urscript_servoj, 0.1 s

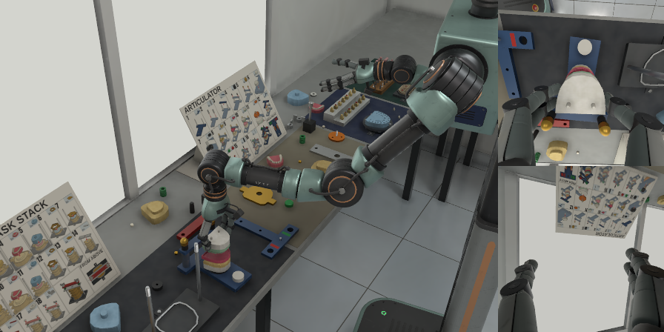R joints -30 9 138 0 -32 -89, 475 -244 1134, 97 4 -25, -7 99 -12, 126, tips 0 -75 146, 12 74 147, -12 74 147. L joints 32 19 61 16 -93 -110, 569 405 929, 0 0 -100, 19 98 0, 60, tips 0 39 145, 12 -35 146, -12 -40 146. Torso joints 867. Base. Camera 17 1426 2019, 33 -74 -59, -91 -41 0
servoj([-0.5264, 0.1506, 2.4057, -0.0080, -0.5529, -1.5536]) # right
rq_move(0) # right
set_thumb([0.000, -0.075, 0.146]) # right
set_index([0.012, 0.074, 0.147]) # right
set_middle([-0.012, 0.074, 0.147]) # right
servoj([0.5522, 0.3371, 1.0564, 0.2851, -1.6255, -1.9265]) # left
rq_move(133) # left
set_thumb([0.000, 0.039, 0.145]) # left
set_index([0.012, -0.035, 0.146]) # left
set_middle([-0.012, -0.040, 0.146]) # left
set_torso([0.867])
set_base([0.000, 0.000, 0.0000])

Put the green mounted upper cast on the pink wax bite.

servoj([-0.5281, 0.1514, 2.4063, -0.0091, -0.5513, -1.5518]) # right
servoj([0.5546, 0.3358, 1.0358, 0.2808, -1.6067, -1.9354]) # left
rq_move(163) # left
set_thumb([0.000, 0.016, 0.140]) # left
set_index([0.012, -0.018, 0.143]) # left
set_middle([-0.012, -0.022, 0.144]) # left
